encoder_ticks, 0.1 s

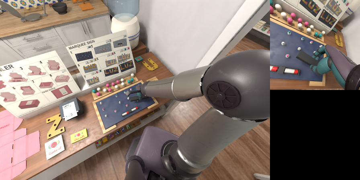R joints -41 19 10 127 -50 10 59, 309 299 81, -14 -9 -99, 77 62 -16, 23, tips 15 27 124, 23 65 126, 6 65 125, -10 43 56, -22 42 51. Torso joints 688. Base. Camera 2 185 718, 46 23 -86, 44 -90 0
1585,2265,2162,3498,1481,2158,2715,23,15,27,124,23,65,126,6,65,125,-10,43,56,-22,42,51,688,0,0,2048

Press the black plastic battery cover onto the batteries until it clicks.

1549,2245,2244,3540,1497,2157,2674,8,19,64,108,21,45,118,5,48,117,-10,43,56,-21,42,51,688,0,0,2048
